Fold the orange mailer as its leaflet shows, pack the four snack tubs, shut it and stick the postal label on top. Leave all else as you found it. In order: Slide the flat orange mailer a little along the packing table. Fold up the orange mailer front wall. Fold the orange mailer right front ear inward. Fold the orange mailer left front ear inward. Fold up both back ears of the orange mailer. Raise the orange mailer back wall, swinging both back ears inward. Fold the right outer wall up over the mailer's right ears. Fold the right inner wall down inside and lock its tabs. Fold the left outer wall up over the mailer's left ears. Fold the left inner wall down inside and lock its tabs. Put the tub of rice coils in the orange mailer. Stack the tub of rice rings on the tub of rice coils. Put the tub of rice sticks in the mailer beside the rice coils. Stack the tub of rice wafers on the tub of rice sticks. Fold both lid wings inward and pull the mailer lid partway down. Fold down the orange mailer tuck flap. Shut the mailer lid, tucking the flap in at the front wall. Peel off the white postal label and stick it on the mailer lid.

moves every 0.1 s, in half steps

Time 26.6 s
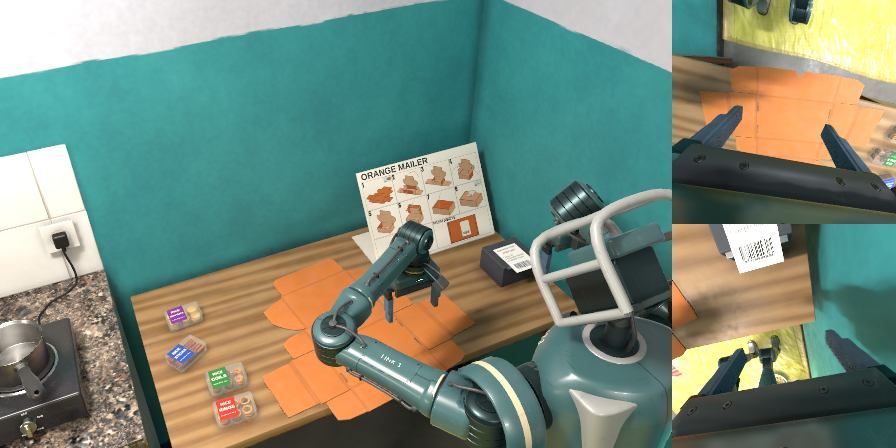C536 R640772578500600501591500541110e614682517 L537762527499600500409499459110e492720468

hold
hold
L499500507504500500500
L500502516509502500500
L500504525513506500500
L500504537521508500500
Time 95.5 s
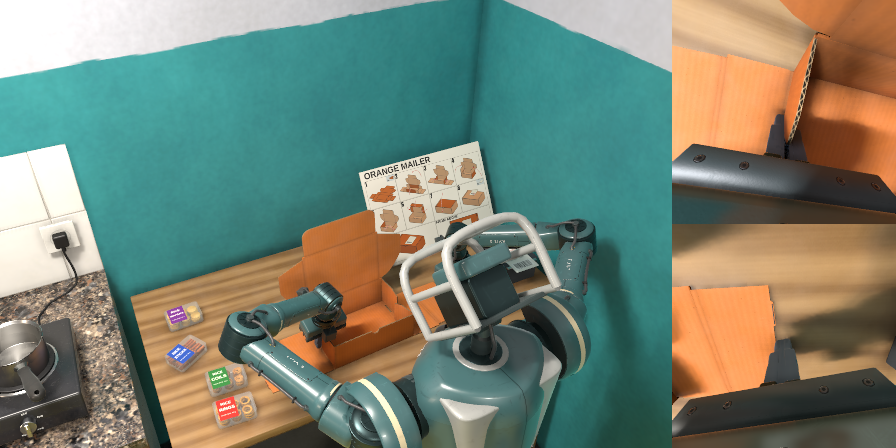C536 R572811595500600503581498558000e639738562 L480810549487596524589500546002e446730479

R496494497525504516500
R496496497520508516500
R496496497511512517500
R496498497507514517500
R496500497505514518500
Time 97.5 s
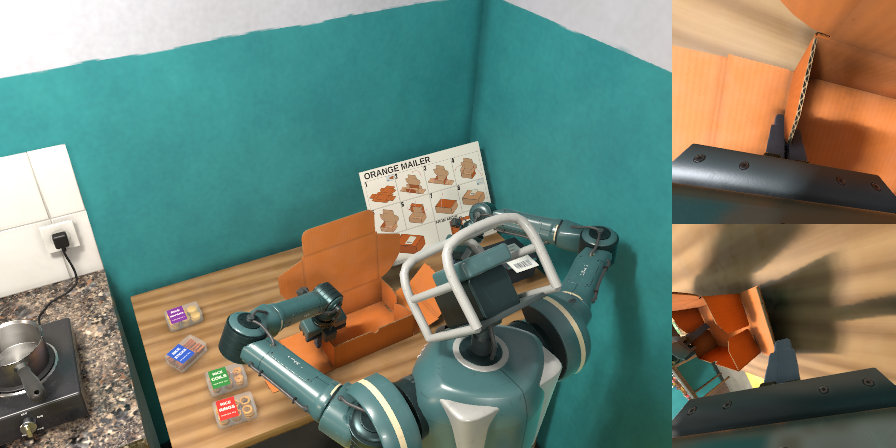C536 R563790590452585477576553539002e649739557 L480810549487596524588500547002e446730479

R453460476493498508523e484488509
R452468474497500506500
R450474475497500506518
R449482473
R452490474497500504518
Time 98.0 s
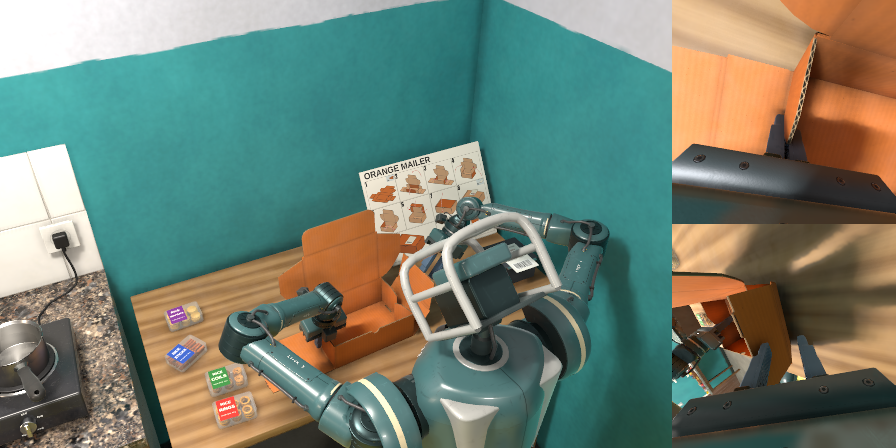C536 R551782584448581473572558537038e644737560 L480810549487596524588500547002e446729479

R453498476497500504500
R456504478497500504516
R462506480
R468508483499502503510
R472510486
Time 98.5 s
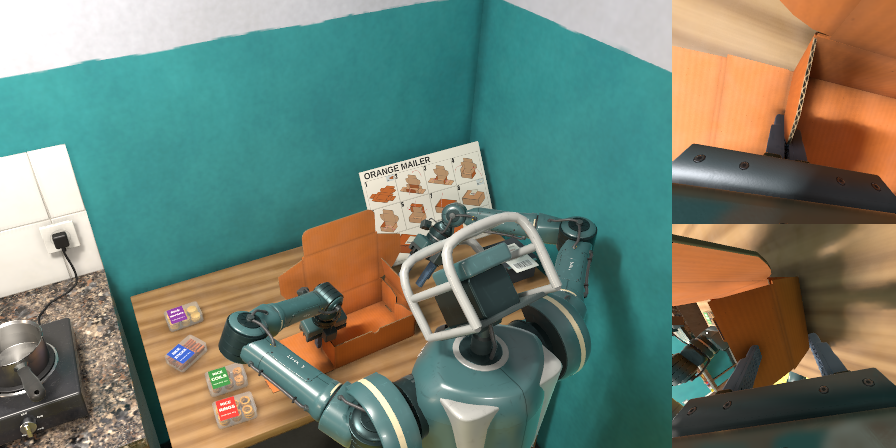C536 R539782578446579472571561536067e638737563 L480810549487596524589500546002e446729479

R473510488500500500503
R474516487499498503500e485498506
R474518487497500506500
R484512491
hold
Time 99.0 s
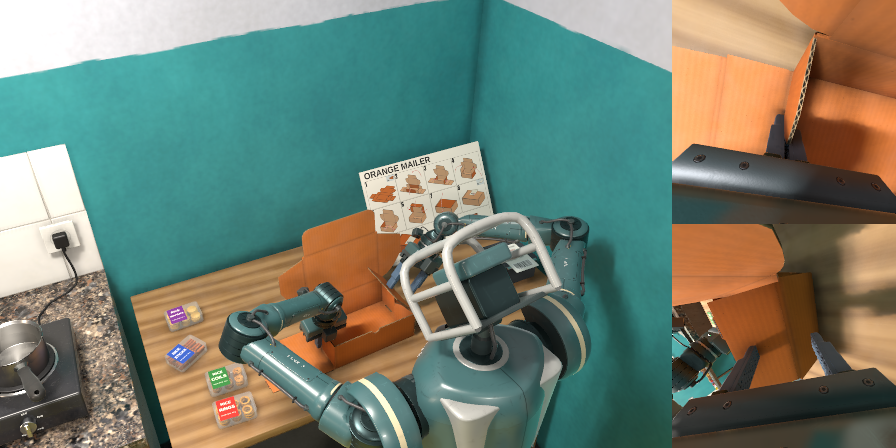C536 R533785574443577471569564535073e634737565 L480810549487596524589500546002e446729479

R497500499
hold
R497502499499500503500
R485510494493498515500
R475520488487498523497
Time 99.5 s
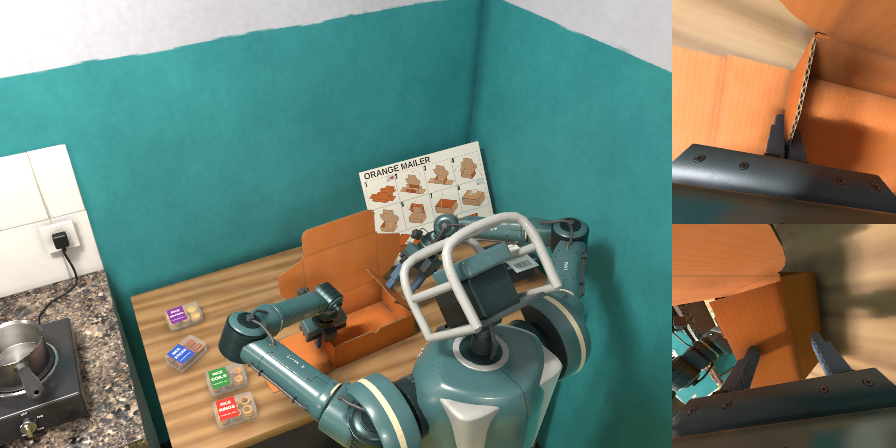C536 R532786574442575470567566535073e635739565 L480810549487596524589500546002e446729479

R478518489497498506500
R488512495507498485500
R494508497513500474500
R496508497515502473500
R496508497515500473500
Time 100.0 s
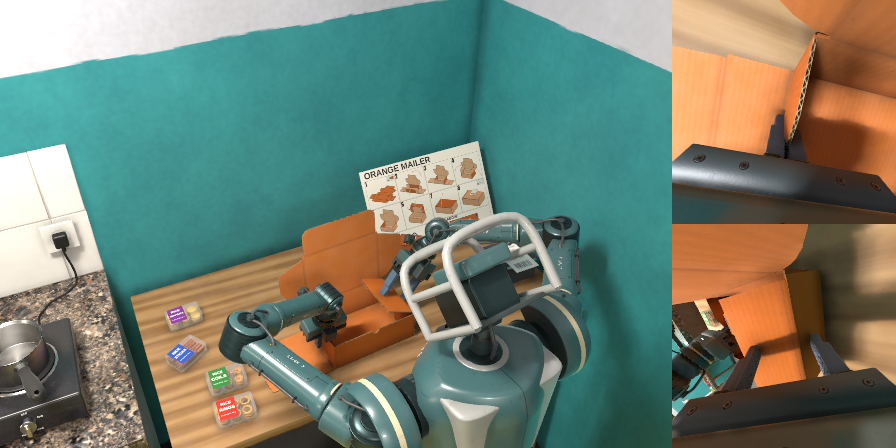C536 R528789572447580472571560537070e629737566 L480810549487596524589500546002e446729479

R497510499514500472496
R498510501514500472500e455464504
R498510501517500473496e455462502
R499512503515500473500e453468501
R501512502515500473500
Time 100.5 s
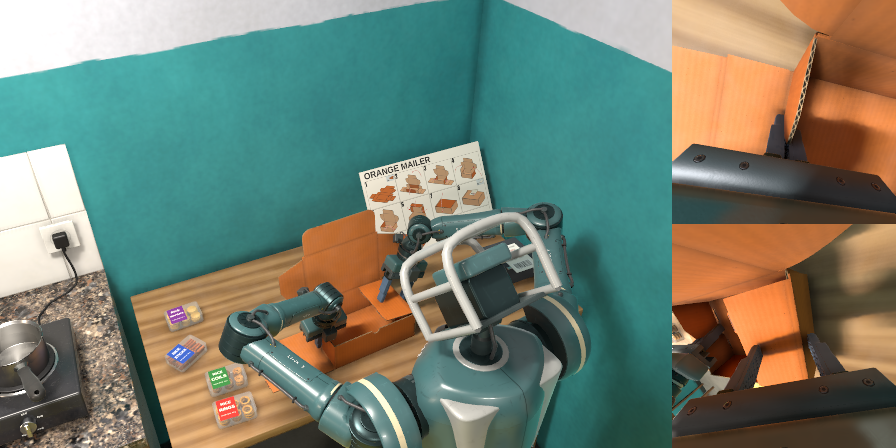C536 R527792571469594484583535544064e617728567 L480810549487596524589500546002e446729479

R501510502513500474500
R500512500513500474494
R500518500516500471500
R501522502518500470495
R504528503516500484500
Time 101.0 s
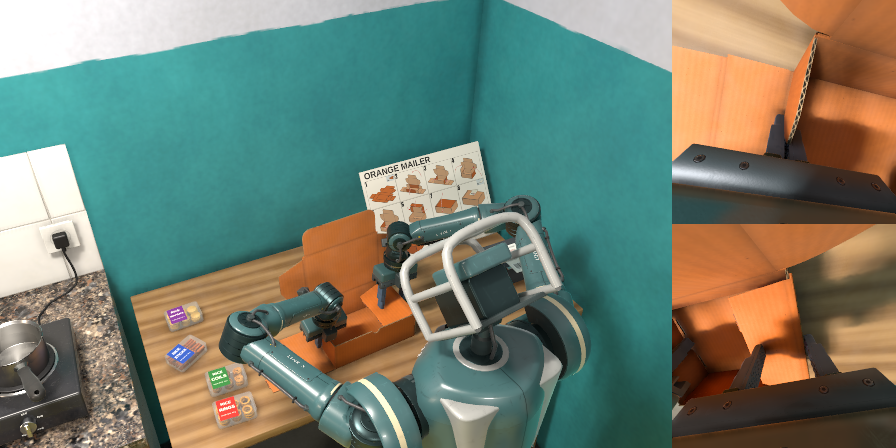C536 R528795572495600498588505547054e603722567 L480810549487596524589500546002e446729479

R504534503516500500494
R506536503518500508500
R505532502520500512494e515494499
R506530503521500514500
R505530502518498513494
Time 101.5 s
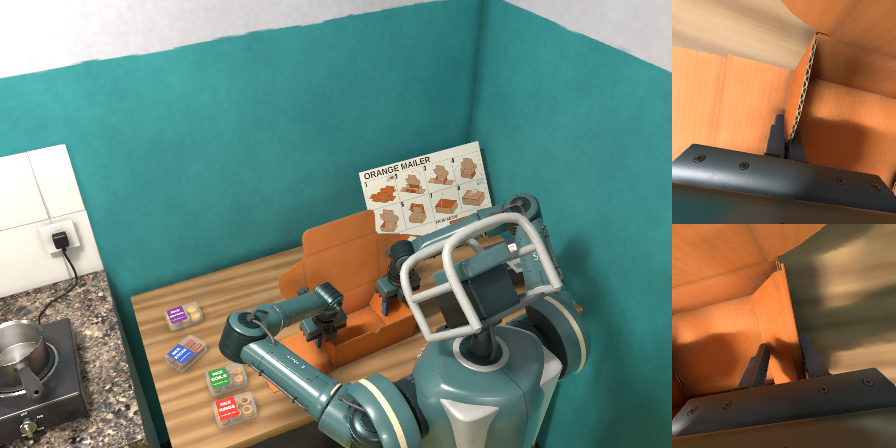C536 R529803572489598516588502547042e605721566 L480810549487596524589500546002e446730479

R506526503518500508500
R505522502516500505490
R506514503510500501489
R508508502503500501490
R512506505498500501490
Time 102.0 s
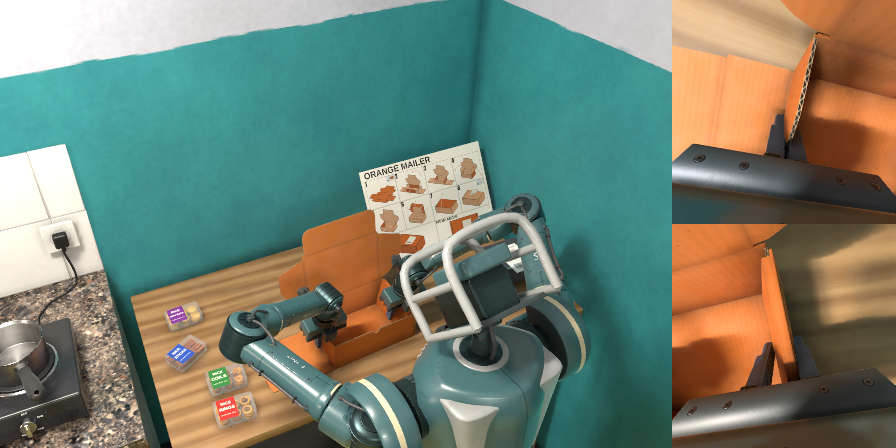C536 R531807573484595528588501547026e606721566 L480810549487596524589500546002e446730479

R513508507497498499490
R512508505500498496490
R512508505502500492490
R509508504503500494492
R506508503502500495494
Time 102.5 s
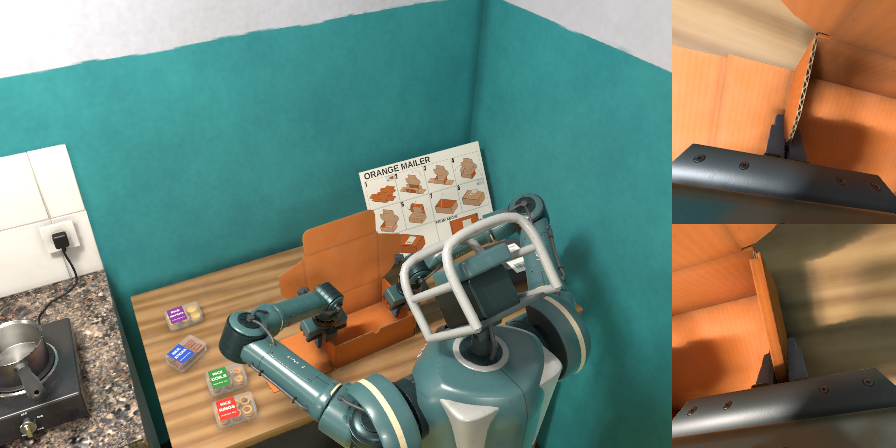C536 R533807574485595528588500547010e608722566 L481810549487596524589500546002e446730479

R504508503501500497495
R503508501499500498495
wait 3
R503516501499500498504
R501524502
R502532504
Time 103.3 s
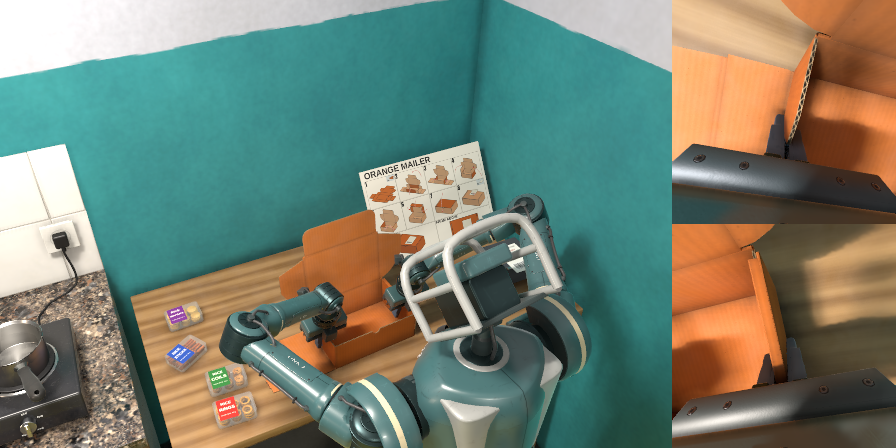C536 R533807574485595529589500546010e608722566 L481810549487596524589500546002e446730480

R504540503499498498505
R504544503
R503540501
R504540503
hold
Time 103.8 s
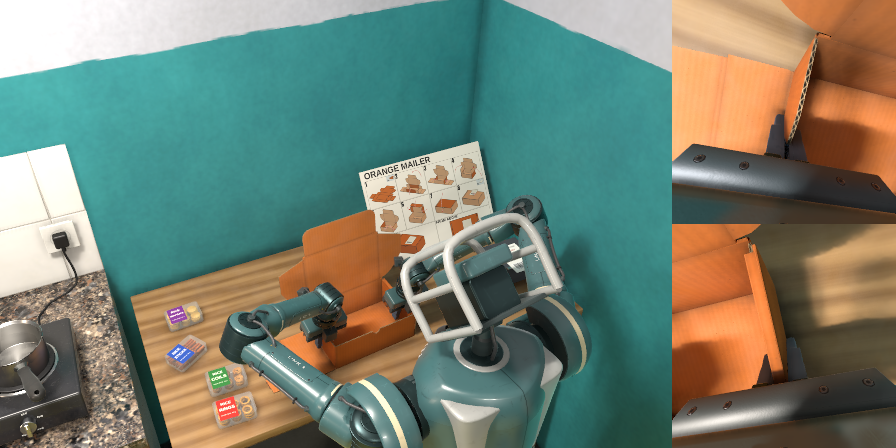C536 R533809574486595528589499546010e607723567 L481810549487596524589500547002e446730480

hold
hold
R504532503 L499502503500500500513
R504528503 L500494500500500500514
R504526503e494504501 L504458491503500501500
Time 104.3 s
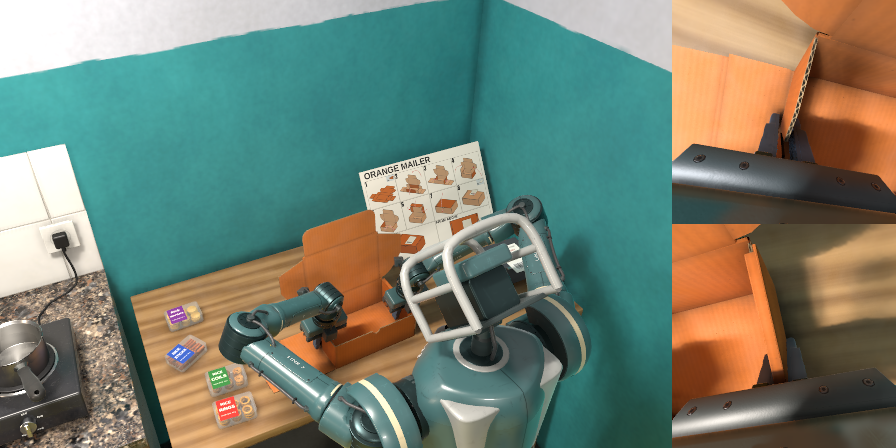C536 R533809574486595528589499547009e607723567 L481810548487596524588500547014e446729479

L507420483506500503503
L507404476509500504500
L502410474507504505497
L492440477497528506500
L481470481487554509497e488486466
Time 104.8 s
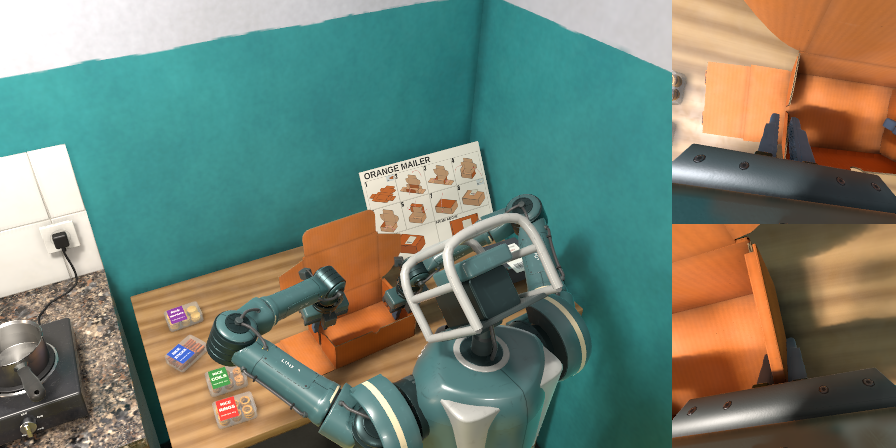C536 R533809574486595528588500547009e607722567 L480788541486595529594503533011e443719469

L473492483483566511500e484498467
L468498483483570511497e484506470
L467502482483572511500e485510472
L467502482483570511500
L465504482483572511500
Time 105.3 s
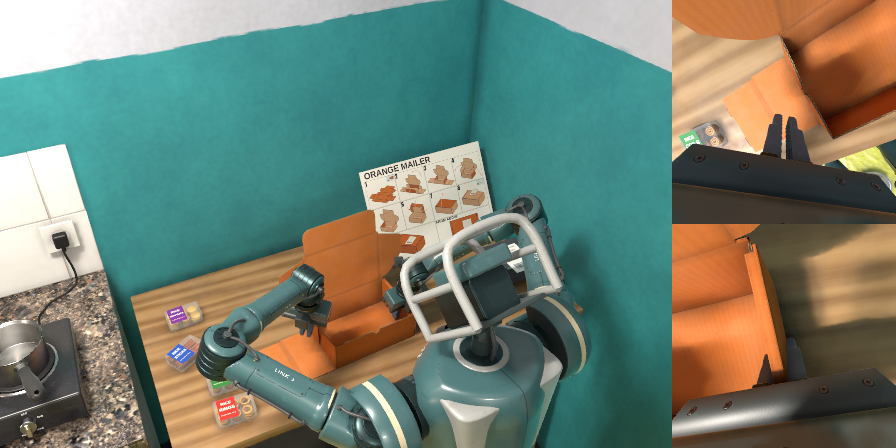C536 R533809574486595528588500547009e607722567 L472787536492597522594514468007e439720461

L466506484482572510493
L468508483482572512500
L467510486483572511500
L466512489487572509500e493508488
L464516488491574505500e491510480
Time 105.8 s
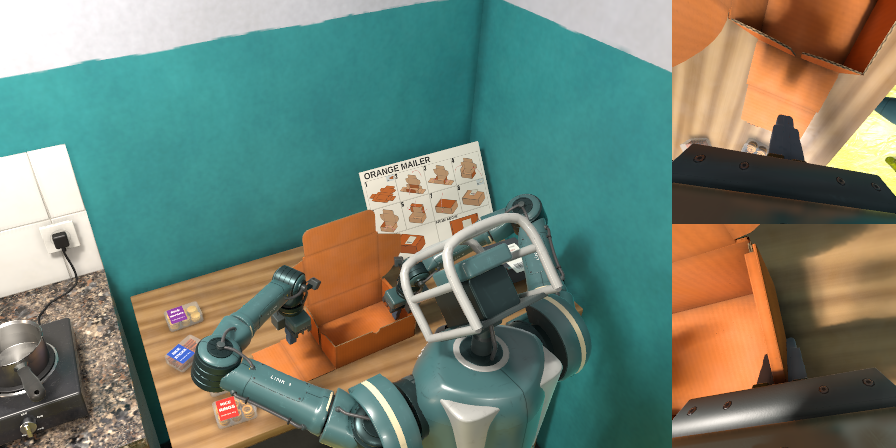C536 R533809574486595528588500547009e607722567 L463789532495599512551513415000e437723458

L466518489493574504500
L466522489495572503500
L466524491495574503500
L464526492495574503500
L467528493493574504500
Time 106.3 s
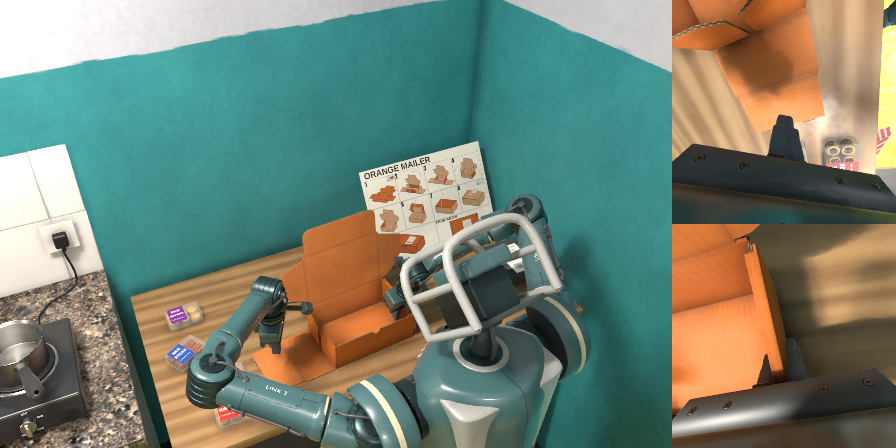C536 R533809574486595528588500547009e607722567 L454795528500600509486509401000e434729453

L467528493493574504500e496514497
L467528493495574503500e497508495
L467528493495574503500
L467528493495574503500
L466528491495574503500
